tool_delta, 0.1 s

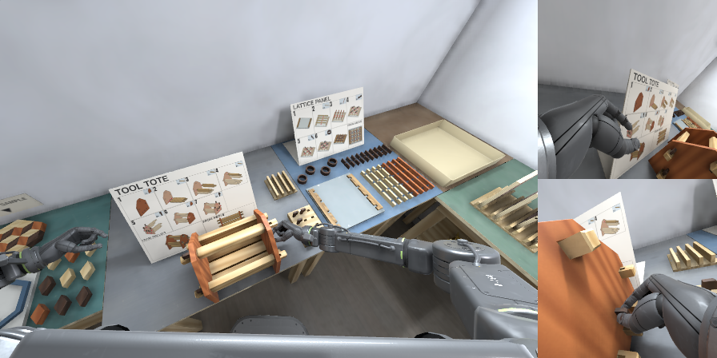R 11 665 272, -82 49 -31, -31 8 95, 0, tips 13 31 104, 14 46 105, 5 37 56, -8 33 50, -17 32 46. L -477 538 212, 94 32 6, 9 -9 -99, 8, tips 12 -25 105, 13 -53 105, 5 -36 62, -8 -33 56, -18 -33 50. Base. Camera 737, 0 78 63, 100 0 0

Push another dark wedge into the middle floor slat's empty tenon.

R500499500500497499500t504529485i506470482m500500501r499501500l500501500 L500500500500500500499t500500499i500500500m500500500r500500499l500500500 B500500500
